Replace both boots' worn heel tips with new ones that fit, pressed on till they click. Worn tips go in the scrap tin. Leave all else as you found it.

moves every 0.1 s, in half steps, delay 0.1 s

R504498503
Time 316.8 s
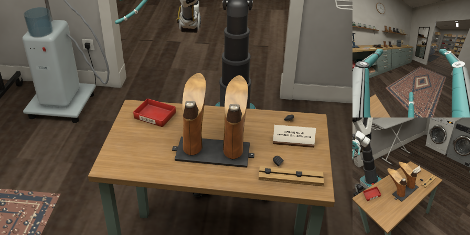C535 R428675698412507454460540583175t500404700i583548700m417548700e503741784

R507500495502496500500t500506500i495497500m505497500
R511504481506492499500t500512500i490494500m510494500
R517510462513484496500t500512500i490494500m510494500
R524516445519474494500t500511500i491495500m509495500e473498476
R530520427523466495500t500511500i490495500m510495500e461496479
R536524416523458497500t500511500i491495500m509495500e448494485
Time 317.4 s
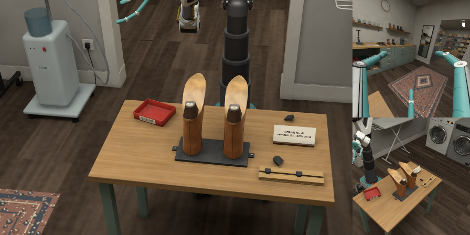C535 R430677693415511448455536582151t500418700i571541700m429541700e502741782

R538528410522454499500t500511500i491495500m509495500e442492494
R539530406520452503500t500511500i491494500m509494500e437490504
R539530406517450506500t500511500i491494500m509494500e431488515
R537532406515450508500t500511500i490494500m510494500e428486525
R537534406511450512500t500511500i490495500m510495500e425484532
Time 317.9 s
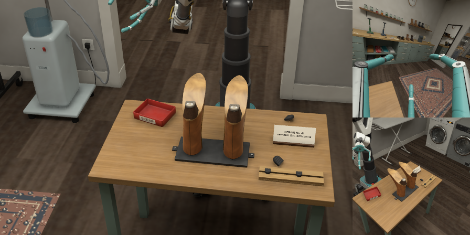C535 R438684674433520428433525570115t500437700i556532700m444532700e491740781

R537536404508450513500t500511500i490495500m510495500e422480536
R539536404504450517500t500512500i490494500m510494500e420478536
R539536404503450521500t500512500i490494500m510494500
R543538407503450525500t500512500i490494500m510494500
R545536407502452527500t500511500i489494500m511494500
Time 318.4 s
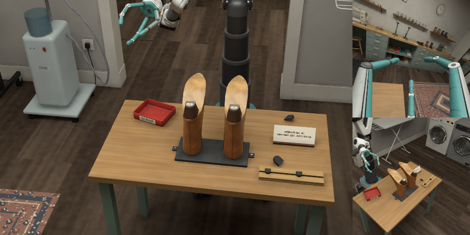C535 R447691653458519411412513545078t500456700i540523700m460523700e477736785

R549538408504454529500t500505500i491495500m509495500e411460500
R551536408506456533500t500504500i495497500m505497500
R554538412509456536500t500506499i494497499m506497499
R557536419513456536500t500501500i499499500m501499500
R560534427519456537500t500499500
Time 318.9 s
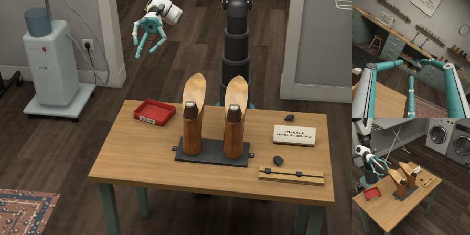C535 R458698634483516403402493516051t500468700i528516700m472516700e462729784

R563532434525458540500
R564528444535458541500
R564526456543458540500
R561520466549458539500
R560520476553458538500
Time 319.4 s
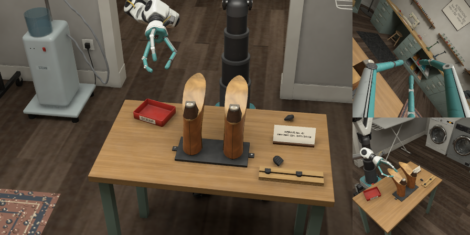C535 R472706621504531405407468485051t500467700i528516700m472516700e442713771

R557520480556456536500
R559520482558454534500
R559520482560452534500
R559518482560450534500
R557518481562448535500
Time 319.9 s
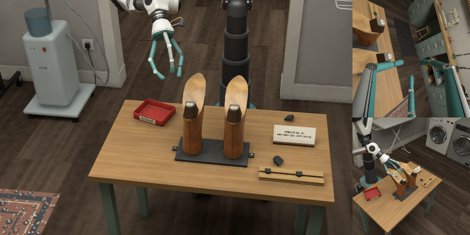C535 R483713617517565426426459447051t500467700i528516700m472516700e432692749

R553518483562450537500
R548518486564450537500
R544520488565454539500
R538522489565456539500
R534526490562460537500
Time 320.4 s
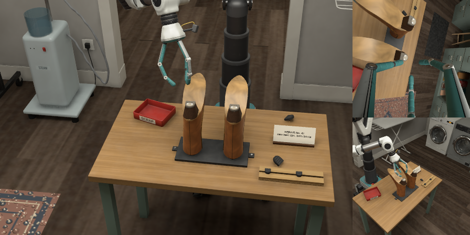C535 R492720616516592465458474413051t500467700i528516700m472516700e444678722

R529532492551468529500
R525538495536478521500
R518534498520488513500
R510522501
hold
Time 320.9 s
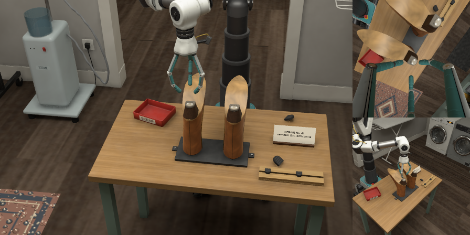C535 R497727617501600499480499402051t500467700i528516700m472516700e464670703

hold
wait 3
R504498503
hold
R506496503
R507496505
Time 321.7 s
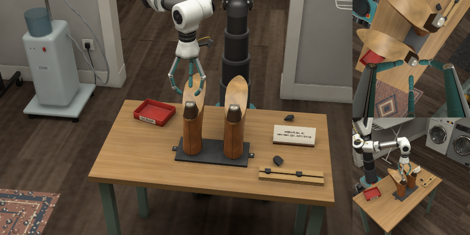C535 R497729617500600500481500402051t500467700i528516700m472516700e466670703

hold
hold
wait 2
R502508498
R503518494
R501536490
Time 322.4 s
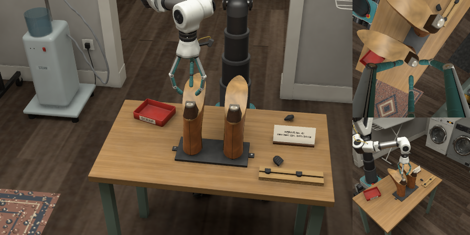C535 R498729617500600500481500402051t500467700i528516700m472516700e466670703

R501546490
R501552492
R503550494
R502542498
R502534500
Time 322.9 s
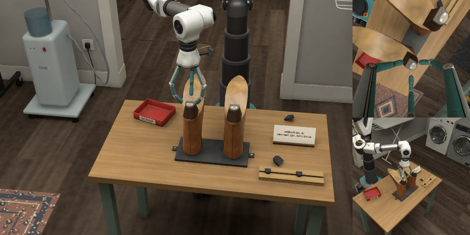C535 R497738615500600500481500402051t500467700i528516700m472516700e469673702

R502520502
hold
hold
hold
R502498502
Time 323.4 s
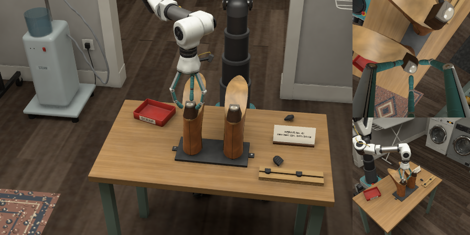C535 R497742615500600500481500402051t500467700i528516700m472516700e469675703

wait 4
R502496502
hold
hold
Rt500505500i495497500m505497500
hold
Rt500505500i495497500m505497500
Rt500505500i495497500m505497500
Rt500505500i495497500m505497500
Rt500505500i495497500m505497500
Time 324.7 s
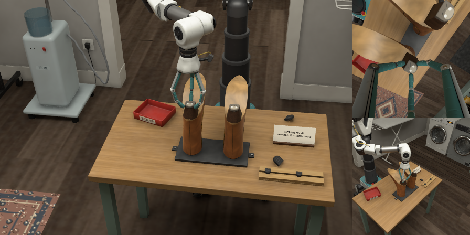C535 R497742615500600500481500402038t500474700i522512700m478512700e469675703

Rt500505500i499500500m501500500
Rt500506498i491495497m509495497
Rt500518493i475486490m524486490
Rt500529488i462478481m538478481
R502494502t500532487i458476479m541476479
R502490502i459476479
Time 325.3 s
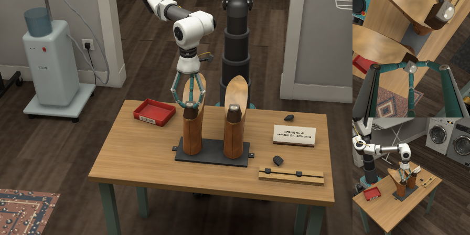C535 R497742615500600500481500402029t500480698i518511699m482511699e469675703

R502486502e499488496
R502480500
R502472502t500530488
R502464502
R504458503
R504462503
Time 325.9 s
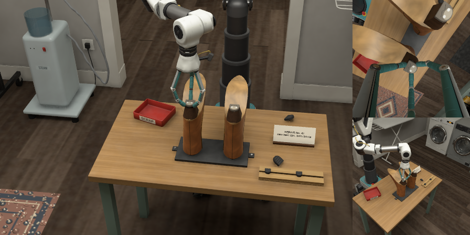C535 R497740614500600500481500402029t500480698i518511699m482511699e468673703

R504466503
R504464503
R504468503
R502478502
R502488502
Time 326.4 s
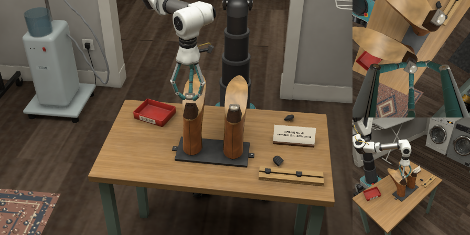C535 R497733615500600500481500402029t500480698i518511699m482511699e468671702

hold
hold
R495494522492494503500t500527490i462477481m538478481
R486492545481486504500t500523492i467479484m533480484
R471492577469474508500t500521494i470481487m530482487
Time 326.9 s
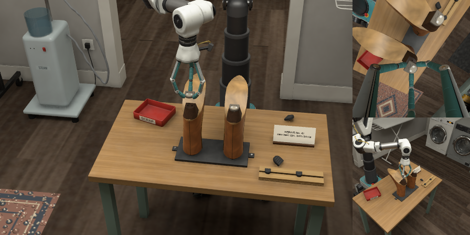C535 R497732615500600499481499402029t500480698i518511699m482511699e467670702

R460492602458466510500t500518495i473484489m527484489
R451496627453456516500t500517495i474485489m525485489e342528652
R446498646451446522500t500517495i475486490m524486490
R444510660462434527500t500516496i476486491m523486491
R444524662476426529500i477486491
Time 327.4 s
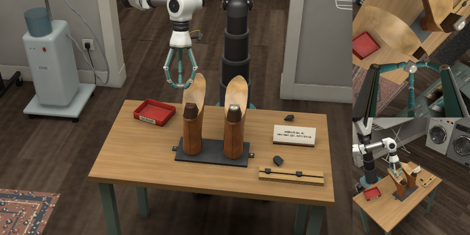C535 R488731631495596472505472404030t500479698i519511699m482511699e440677725

R445554650493426525500m523487491
R446584630502432514500t500516495i477487491m522488491
R446612614508442501500
R448630602507450491500
R449640594506456485500t500515496i478487492
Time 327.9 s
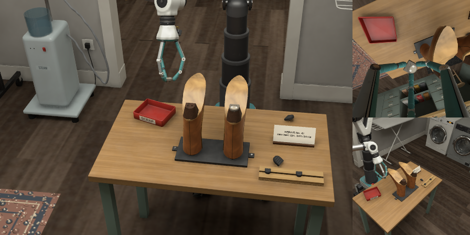C535 R476742658498592461551467420030t500478699i519511699m482510699e421674757

R450646586504460482500
R453650580503464480500
R458654573502468482500
R466650558500474484500e501512522
R476644541499482490500e508528499
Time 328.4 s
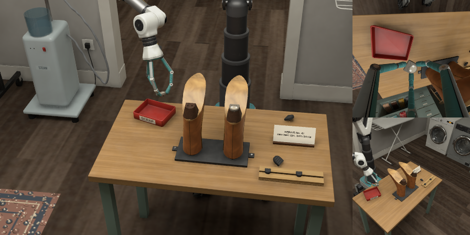C535 R468771675519592467567463435030t500478699i519510699m482510699e416670775

R487622524e514538488
R496596514500496498500i477488491m521488492
R499562508500498500500
R501534504
hold
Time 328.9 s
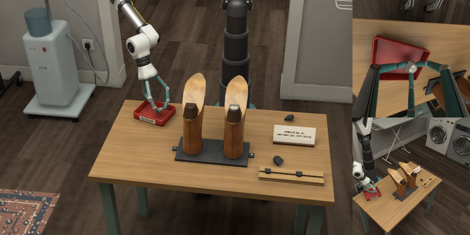C535 R465794680526591469570460441030t500478699i519511699m482510699e418677774

hold
hold
hold
Rt500510497i485492495m514492495
Rt500502499i496498499m503498499
Rt500499500i501500500m499500500
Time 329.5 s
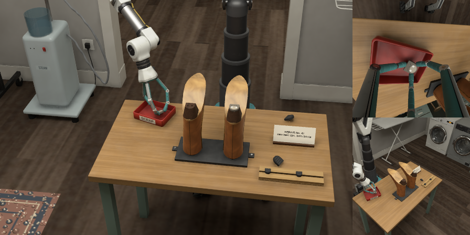C535 R465796680526591469570460441030t500478699i519511699m482510699e419678774

Rt500499500i501501500m499501500
Rt500498500i502501500m499501500
Rt500498500i502501500m499501500
Rt500493500i506503500m494504500
Rt500493500i507504500m493504500
Ri505503500
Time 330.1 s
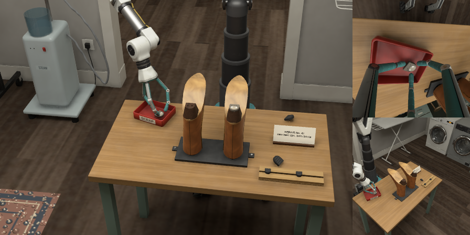C535 R465796680526591469570460441040t500473699i523513700m478513699e419678773

hold
Rt500499501m499501500
hold
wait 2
R504476503
R504452501
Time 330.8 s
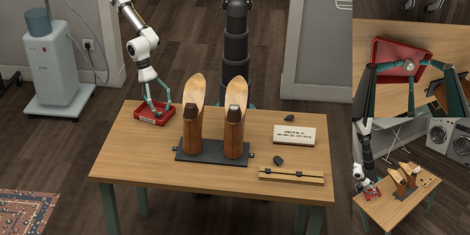C535 R465796680526591469570460441052t500467700i528516700m472516699e418678773

R505414495497498506500
R508386487496494512500
R510362473495488522500
R516350460492484531500
R517342446491480539500
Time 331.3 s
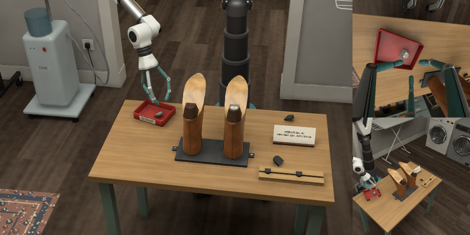C535 R465778677521592467575464444052t500467700i528516700m472516699e416671776

R522342440490478545500
R529344431490474545500
R540350427492472545500
R557360419493472539500e524506398
R574372413493470533500
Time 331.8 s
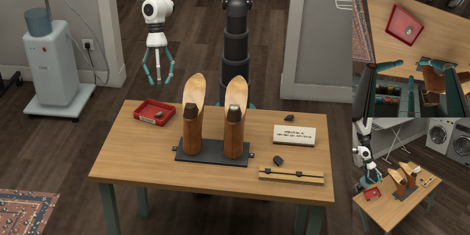C535 R469749665500593463590484460052t500467700i528516700m472516699e417669767

R591390409495470525500
R605404407495468520500
R618420407496470514500
R626432406497468508500
R630444405501468506500
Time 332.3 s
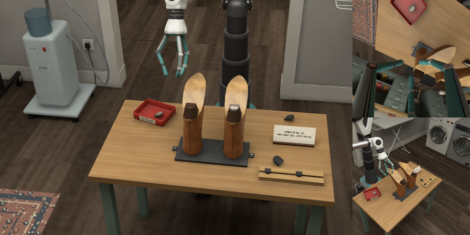C535 R487729646494591459598497479052t500467700i528516700m472516699e426671743

R632454403505466505500e588486375
R633464399515464506500
R633476395523460507500
R627490396535458509500
R621504399545458508500
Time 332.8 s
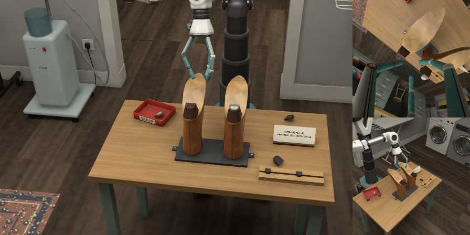C535 R512722627499594466600502503052t500467700i528516700m472516699e445669717

R607514408548460506500
R594522418544464506500
R580528428538470503500
R564532444526478502500
R548534458
